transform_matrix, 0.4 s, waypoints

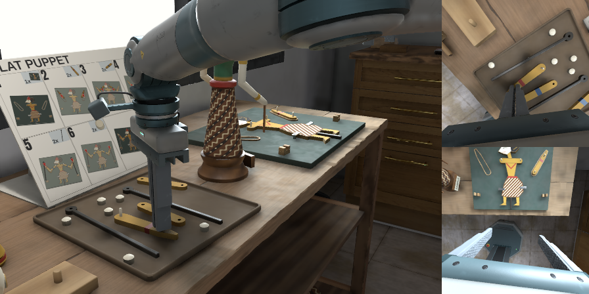R 416 -112 286, 0 0 -100, 0 -100 0, 128. L 474 585 31, 0 0 -100, 93 -36 1, 4. Base. Camera -17 1010 365, 62 -72 -31, -76 -65 0
right matrix: 1.000 0.000 -0.002 0.416 0.000 -1.000 -0.002 -0.112 -0.002 0.002 -1.000 0.286; gripper: 0.128
left matrix: 0.356 0.935 0.004 0.474 0.935 -0.356 -0.005 0.585 -0.003 0.005 -1.000 0.031; gripper: 0.004
base: 0.000 0.000 0.000

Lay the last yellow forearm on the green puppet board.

right matrix: 1.000 0.000 -0.001 0.416 0.000 -1.000 -0.001 -0.112 -0.001 0.001 -1.000 0.286
left matrix: 0.380 0.925 0.002 0.473 0.925 -0.380 -0.006 0.583 -0.005 0.004 -1.000 0.051; gripper: 0.000
